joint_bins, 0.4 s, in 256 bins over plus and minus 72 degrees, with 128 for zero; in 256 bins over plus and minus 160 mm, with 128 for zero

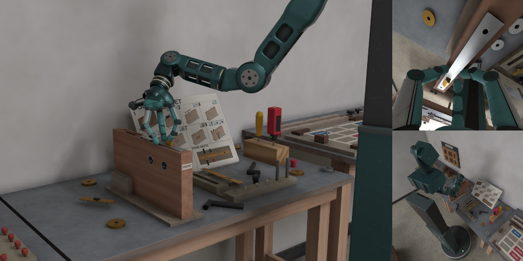R joints -11 27 76 46 -92 134, 480 188 223, -29 17 -94, -35 -93 -6, 22, tips 0 -30 152, 12 7 147, -13 7 148. Torso joints 801. Base. Camera -365 1359 592, 52 -82 -23, -85 -53 0

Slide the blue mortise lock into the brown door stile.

128 128 128 128 128 128 76 128 131 128 140 135 132 123 131 131 128 128 128 128
